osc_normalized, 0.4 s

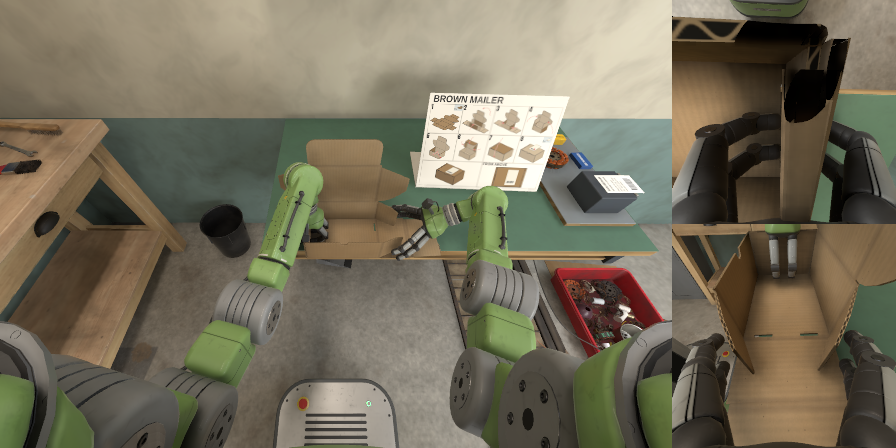R 552 -177 36, 1 85 -53, 100 0 1, 126, tips 18 -75 146, 18 75 146, -18 76 146, -18 -76 146. L 556 81 0, 1 2 -100, 0 100 2, 5, tips 18 12 129, 18 -9 129, -18 -9 129, -18 12 129. Base. Head 0 54. Camera 104 -1 703, 58 0 -81, 0 -100 0

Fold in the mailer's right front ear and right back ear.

[0.002, -0.013, -0.002, 0.000, 0.000, 0.000, -0.95, 0.000, 0.037, 0.002, 0.000, -0.039, -0.001, 0.000, -0.040, -0.001, 0.000, 0.038, -0.001, 0.000, 0.000, 0.000, 0.000, 0.000, 0.000, 1.00, 0.000, 0.000, 0.000, 0.000, 0.000, 0.000, 0.000, 0.000, 0.000, 0.000, 0.000, 0.000, 0.000, 0.000, 0.000, 0.000, 0.000]
